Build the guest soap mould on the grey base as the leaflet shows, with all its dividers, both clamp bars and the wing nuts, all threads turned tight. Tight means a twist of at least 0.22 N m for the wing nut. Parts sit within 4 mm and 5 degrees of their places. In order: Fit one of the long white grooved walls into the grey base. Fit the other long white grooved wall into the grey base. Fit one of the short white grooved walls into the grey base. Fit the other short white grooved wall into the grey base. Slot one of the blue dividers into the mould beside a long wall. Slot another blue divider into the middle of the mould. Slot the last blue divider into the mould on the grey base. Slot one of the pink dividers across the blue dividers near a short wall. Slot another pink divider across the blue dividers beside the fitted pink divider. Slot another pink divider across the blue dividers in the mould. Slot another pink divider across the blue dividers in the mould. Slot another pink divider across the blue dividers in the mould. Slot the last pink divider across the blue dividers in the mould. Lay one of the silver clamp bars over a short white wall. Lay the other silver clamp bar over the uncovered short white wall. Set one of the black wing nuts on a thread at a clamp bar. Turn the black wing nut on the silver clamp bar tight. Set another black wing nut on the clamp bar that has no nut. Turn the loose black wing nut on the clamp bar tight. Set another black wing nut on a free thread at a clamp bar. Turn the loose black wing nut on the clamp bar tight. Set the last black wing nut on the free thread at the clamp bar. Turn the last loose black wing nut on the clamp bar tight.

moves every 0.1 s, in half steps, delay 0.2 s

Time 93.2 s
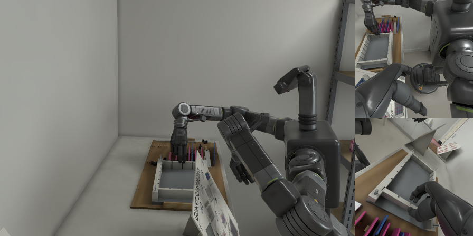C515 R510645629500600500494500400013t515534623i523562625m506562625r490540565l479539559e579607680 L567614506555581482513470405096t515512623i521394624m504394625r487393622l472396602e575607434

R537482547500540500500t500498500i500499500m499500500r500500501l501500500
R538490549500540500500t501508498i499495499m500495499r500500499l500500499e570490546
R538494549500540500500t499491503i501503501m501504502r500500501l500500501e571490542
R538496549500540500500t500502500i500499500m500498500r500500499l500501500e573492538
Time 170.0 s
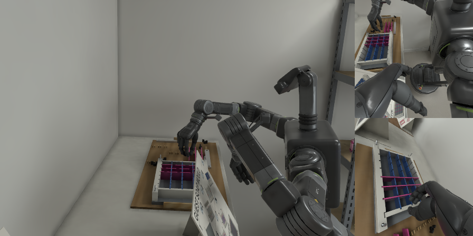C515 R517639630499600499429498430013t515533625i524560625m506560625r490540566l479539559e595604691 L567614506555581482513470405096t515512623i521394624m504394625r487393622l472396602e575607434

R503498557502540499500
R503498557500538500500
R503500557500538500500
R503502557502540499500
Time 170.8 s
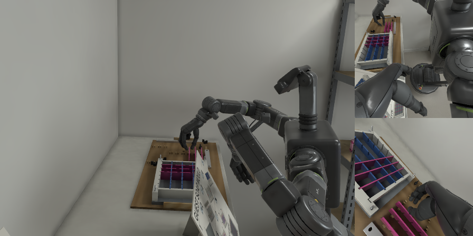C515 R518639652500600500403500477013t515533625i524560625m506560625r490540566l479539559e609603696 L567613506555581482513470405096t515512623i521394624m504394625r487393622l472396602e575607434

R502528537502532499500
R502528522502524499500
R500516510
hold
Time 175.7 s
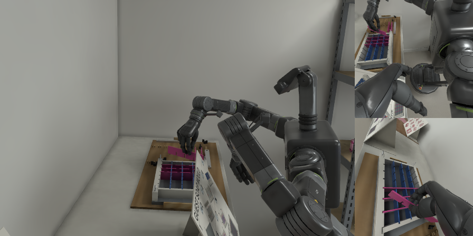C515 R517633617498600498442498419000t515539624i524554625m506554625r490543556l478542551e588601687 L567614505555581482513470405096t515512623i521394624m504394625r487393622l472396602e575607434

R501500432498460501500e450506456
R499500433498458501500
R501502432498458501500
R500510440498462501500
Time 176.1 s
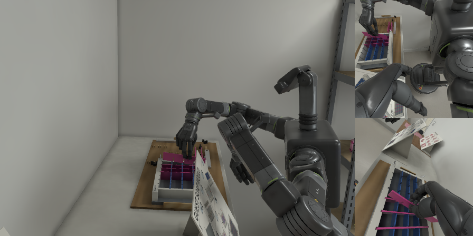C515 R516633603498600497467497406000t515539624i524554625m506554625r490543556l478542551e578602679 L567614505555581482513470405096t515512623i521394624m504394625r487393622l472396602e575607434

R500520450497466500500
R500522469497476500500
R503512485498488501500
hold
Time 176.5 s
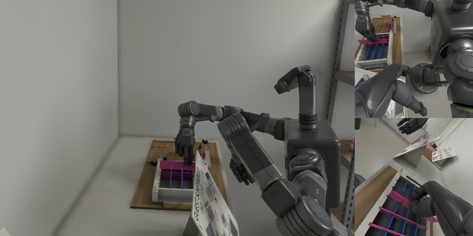C515 R515636590499600495495495400000t515539624i524554625m506554625r490543556l478542551e567606667 L567614505555581482513470405096t515512623i521394624m504394625r487393622l472396602e575607434

hold
R503498503500500500500
hold
hold
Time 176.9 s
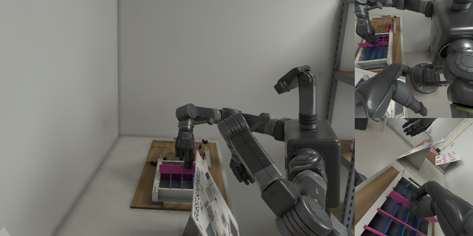C515 R515637588499600495498495400000t515539624i524554625m506554625r490543556l478542551e567607667 L567614505555581482513470405096t515512623i521394624m504394625r487393622l472396602e575607434

hold
hold
R503496503
R504496505
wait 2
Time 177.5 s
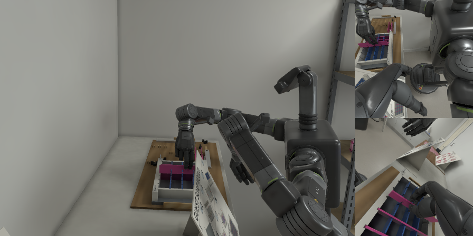C515 R515637588499600495498495400000t515539624i524554625m506554625r490543556l478542551e567607667 L567614505555581482513470405096t515512623i521394624m504394625r487393622l472396602e575607434

hold
R501506502501500502500
R501514502503502503500
hold
hold
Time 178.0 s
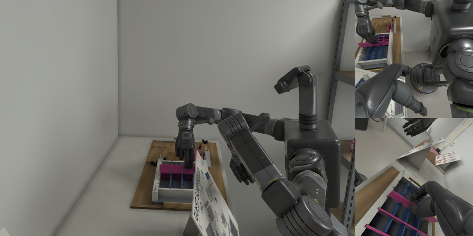C515 R515638589499600495498495400000t515539624i524554625m506554625r490543556l478542551e567607667 L567614505555581482513470405096t515512623i521394624m504394625r487393622l472396602e575607434

R501498502
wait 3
R501500502502500499500
R501504502
R501508502
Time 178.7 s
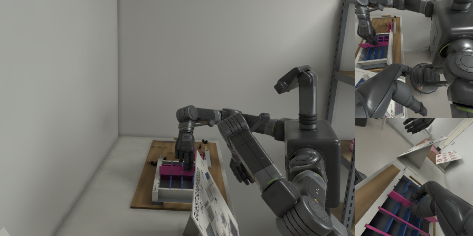C515 R515639589498600497497497400000t515539624i524554625m506554625r490543556l478542551e567607667 L567614505555581482513470405096t515512623i521394624m504394625r487393622l472396602e575607434

R503510500
R504508502
hold
hold
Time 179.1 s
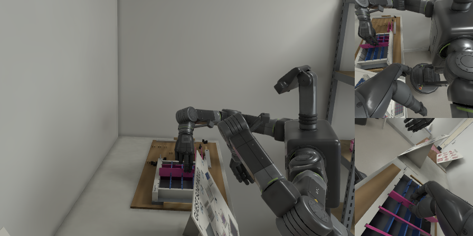C515 R515641589499600497498497400000t515539624i524554625m506554625r490543556l478542551e567608667 L567614505555581482513470405096t515512623i521394624m504394625r487393622l472396602e575607434

hold
R501508502
R501520502
R503526500e503508503
R504522502
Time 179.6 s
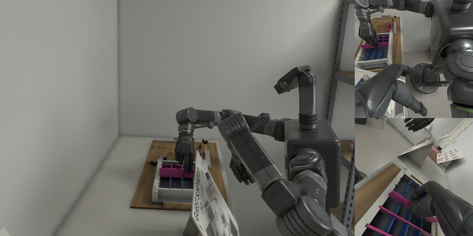C515 R515642589499600497497497400000t515539624i524554625m506554625r490543556l478542551e567609667 L567614505555581482513470405096t515512623i521394624m504394625r487393622l472396602e575607434

R503518500
R501518502
R501516502
R503512503
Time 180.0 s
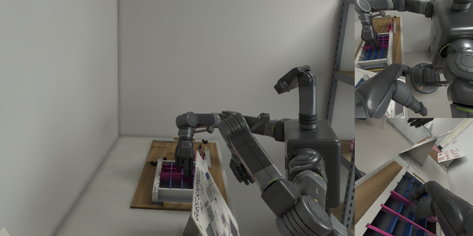C515 R515648589499600497497497400000t515539624i524554625m506554625r490543556l478542551e567611668 L567614505555581482513470405096t515512623i521394624m504394625r487393622l472396602e575607434

hold
R504502502501500502500
hold
hold
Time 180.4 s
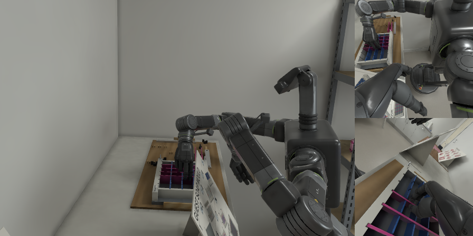C515 R515649589498600497497497400000t515539624i524554625m506554625r490543556l478542551e568612668 L567614505555581482513470405096t515512623i521394624m504394625r487393622l472396602e575607434

R501500502t501509497i499495498m500495498
Rt500503499i500498499m500498499
Rt500499500i500501500m500501500
Rt500499500i500501500
Rt500498500i500502500m500502500
Rt500498500i500503500m500503500
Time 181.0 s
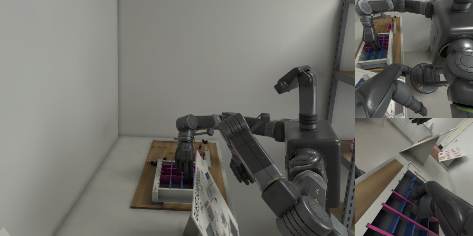C515 R515649589498600498497497400001t515538624i524554625m506555625r490543556l478542551e568612668 L567614505555581482513470405096t515512623i521394624m504394625r487393622l472396602e575607434

Rt500495500i500506500m500505500r500499501l500499501
Rr500499502l501497503
Rm500503500r500498506l501498505
Rr500499504l500499503
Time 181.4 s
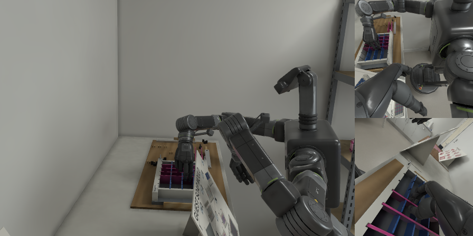C515 R515650589498600498497498400008t515535624i524558625m506558625r490543556l478542551e568612668 L567614505555581482513470405096t515512623i521394624m504394625r487393622l472396602e575607434

R504482502500502500500t500501500i500499500m500500501l500501504 L504496489498500507500
R503456503500504500500m500499500r500498503l500500503 L504490468492500522500
R506440516500514500500 L508490450488500533500
R509450539500528500500r500499503l500500502 L508498447485500536500
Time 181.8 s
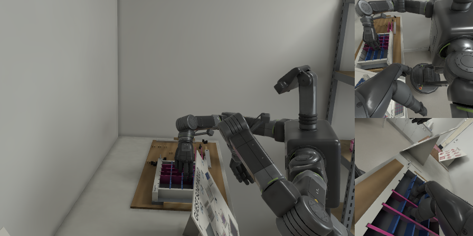C515 R515649589498600498497498400014t515533624i524561625m506561625r490541561l478540556e568612668 L567614505554582482513470405096t515512623i521394624m504394625r487393622l472396602e576606433

R511468561500538500500e546474555 L508502460489500527500
R510484572500542500500l501500501 L505502481
R507492572500542500500r500501501 L502500496498502504500
R509496570500544500500r500501501
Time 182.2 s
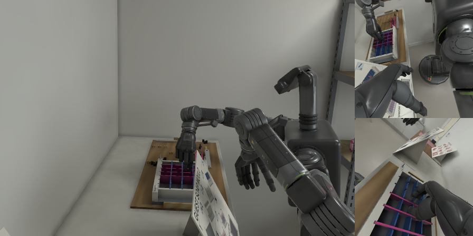C515 R516640595498600498481498402012t515534624i524560625m506560625r490539564l478540559e573606674 L567613495536590476520467408096t515512623i521394624m504394625r487393622l472396602e589601430

R509498570502542499500r500501501l500499501 L498498501
R510498572502542499500
R510498572500542497500
R512498574500542500500e559488537
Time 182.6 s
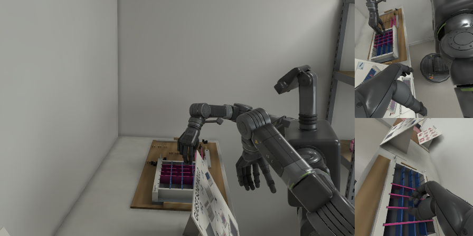C515 R518639609498600499453498412012t515534624i524560625m506560625r490540566l479540559e584604684 L567614494534591475520467408096t515512623i521394624m504394625r487393622l472396602e591601429

R512498574500542500500
R510498572500542500500
R510500572500542497500
R509500570502542499500
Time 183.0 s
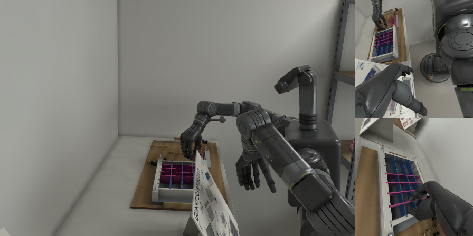C515 R521639625498600500428498431012t515534624i524560625m506560625r490540566l479539560e598603692 L567614494534591475520467408096t515512623i521394624m504394625r487393622l472396602e591601429

R509498570502542499500
R510498572500542500500
R510498572500542500500
R510502572502542499500
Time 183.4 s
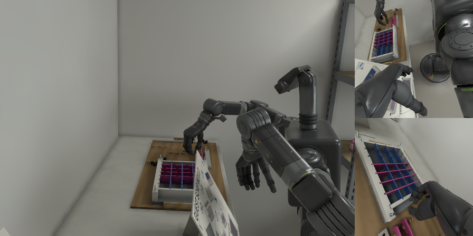C515 R523639637499600500413499451012t515534624i524560625m506560625r490540566l479539560e606603695 L567614494534591475520467408096t515512623i521394624m504394625r487393622l472396602e591601429

R509504570500542497500
R509508570500542497500e536494509
R507518562500540500500e532498507
R505528547500536500500
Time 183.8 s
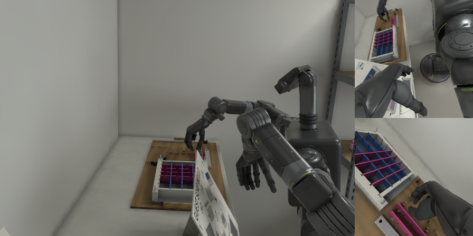C515 R525639651500600500402500478012t515534624i524560625m506560625r490540566l479539560e614603698 L567614494534591475520467408096t515512623i521394624m504394625r487393622l472396602e591601429

R506530529500524500500
R501518514502512499500
hold
hold
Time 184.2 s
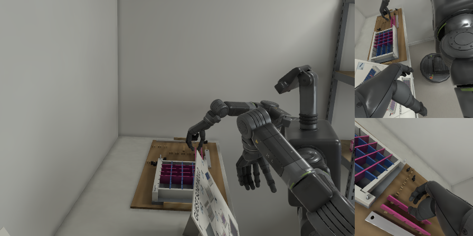C515 R527644661500600500400500502012t515534624i524560625m506560625r490540566l479539560e619604699 L567613494534591475520467408096t515512623i521394624m504394625r487393622l472396602e591601429

R500498500500500500500
hold
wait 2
R499500498 L498500501
hold
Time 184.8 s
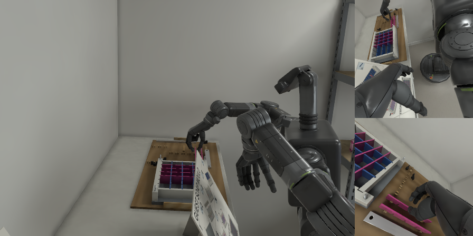C515 R526645661500600500400500504012t515534624i524560625m506560625r490540566l479539560e619604699 L567614494534591475520467408096t515512623i521394624m504394625r487393622l472396602e591601429

hold
hold
R500512500 L500498500
R500524500
R501530502
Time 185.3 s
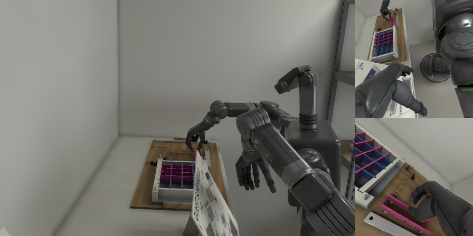C515 R526645661500600500400500504012t515534624i524560625m506560625r490540566l479539560e619604699 L567614494534591475520467408096t515512623i521394624m504394625r487393622l472396602e591601429

R501526502
R500522500
R500514500t500503500i500497500m500498500
R500508500t500505500i500495500m500496500
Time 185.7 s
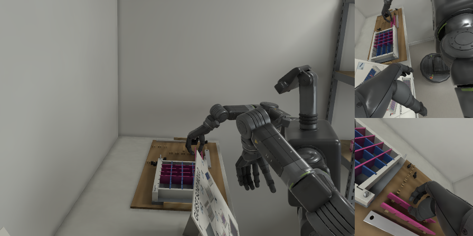C515 R526650661501600500400501504012t515534624i524560625m506560625r490540566l479539560e619606699 L567614494534591475520467408096t515512623i521394624m504394625r487393622l472396602e590601429

R503504500t500505500i500495500m500496500
Rt500505500i500495500m500495500
Rt500505500i500495500m500495500
R501498502t500500499i499500500m500495500
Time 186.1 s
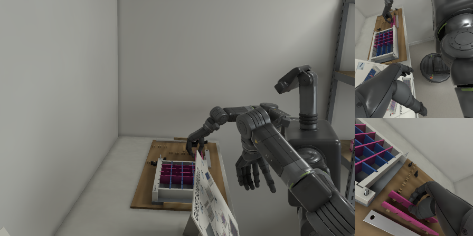C515 R526652661500600500400500504004t515538625i524556625m506557625r490540566l479539560e619606699 L567614494534591475520467408096t515512623i521394624m504394625r487393622l472396602e590601429

Rt501506498i499497499m500499499l500500499
Rt501511496i499496498m500498498r500500498l500500498
R500500500t502515495i499494498m499496497r500500497l501500497
Rr500500497
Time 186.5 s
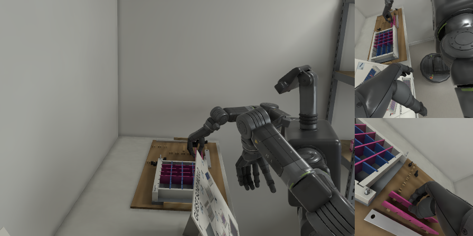C515 R527652661500600500400500504001t515538625i524554626m506554626r490540566l478539559e620606699 L567614494534591475520467408096t515512623i521394624m504394625r487393622l472396602e590601429

Ri498493497r500500497l501501497
R500494500t501512496m500494497r500500497
R500476500r500500497l500500498
R499454498r500500497l500500498
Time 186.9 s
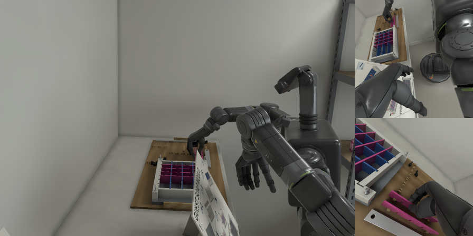C515 R527652661500600500400500504000t515540624i524554626m506554625r490540562l479539556e620606699 L567614494534591475520467408096t515512623i521394624m504394625r487393622l472396602e590601429

R499432493498492501500
R499422483500482500500i499494498r500501497l500501498
R495432463500470500500
R493452441500464500500e467480491
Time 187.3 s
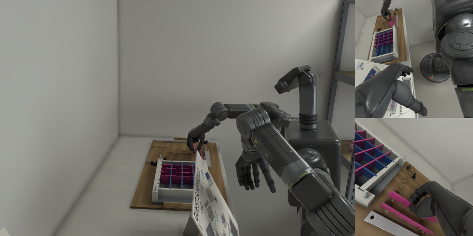C515 R527645661500600500400500502000t515539624i524554625m506554625r490540559l479540554e619605699 L567614494534591475520467408096t515512623i521394624m504394625r487393622l472396602e590601429

R493472428498460501500r499501499l500501499e467484491
R492482424500458503500
R492488424498458501500
R490492422500458500500r500502499l500501499
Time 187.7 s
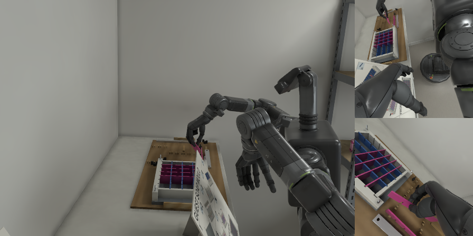C515 R525635651500600500402500480000t515539624i524554625m506554625r490541557l478541552e614601698 L567614494534591475520467408096t515512623i521394624m504394625r487393622l472396602e590601430

R490494422498458501500
R490496422498458501500
R493496423498460501500
R492498421498460501500e447496474
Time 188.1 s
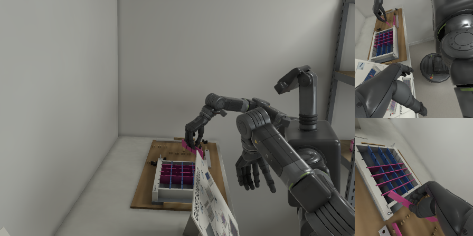C515 R523633635499600500412499453000t515539624i524554625m506554625r490543556l478542551e605600695 L567614494534591475520467408096t515512623i521394624m504394625r487393622l472396602e590601430

R492498421498458501500
R492498424498458501500
R492500424498458501500
R492500424498460501500
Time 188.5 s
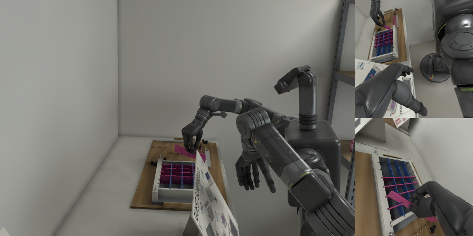C515 R521633620499600499429498430000t515539624i524554625m506554625r490543556l478542551e594600690 L567614494534591475520467408096t515512623i521394624m504394625r487393622l472396602e590601430

R492500424498460501500
R493498423498460501500e444500451
R493498423498458501500
R492498424498458501500
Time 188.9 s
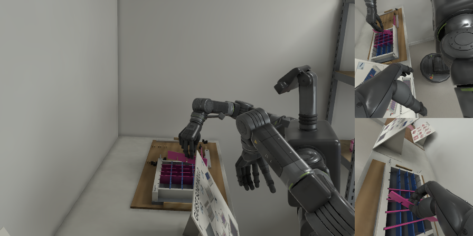C515 R518633605498600498451497413000t515539624i524554625m506554625r490543556l478542551e582602682 L566614494534591475520467408096t515512623i521394624m504394625r487393622l472396602e590601430

R492502424497458500500
R491506427497460500500
R494516440498466501500
R497524456498472501500
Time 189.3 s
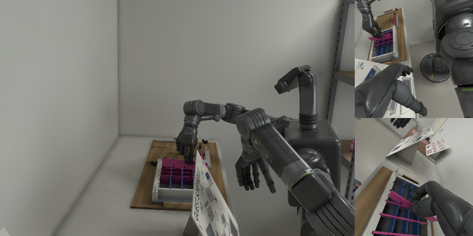C515 R516633589499600497478496403000t515539624i524554625m506554625r490543556l478542551e570603670 L566614494534591475520467408096t515512623i521394624m504394625r487393622l472396602e590601429

R501518476498482501500
hold
R501498502
hold
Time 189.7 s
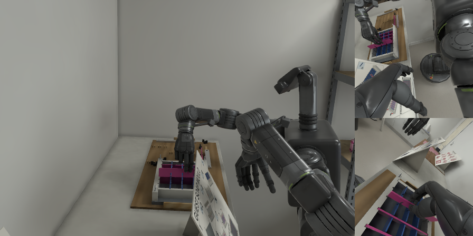C515 R515637579500600496498496400000t515539624i524554625m506554625r490543556l478542551e563607661 L566614494534591475520467408096t515512623i521394624m504394625r487393622l472396602e590601430

R501498502
R501502502500502500500
R503510503501506502500
R503512503503506503500
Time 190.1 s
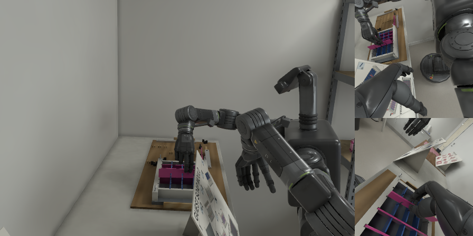C515 R514637579499600495498495400000t515539624i524554625m506554625r490543556l478542551e563607661 L566614494534591475520467408096t515512623i521394624m504394625r487393622l472396602e590601430

hold
hold
hold
hold
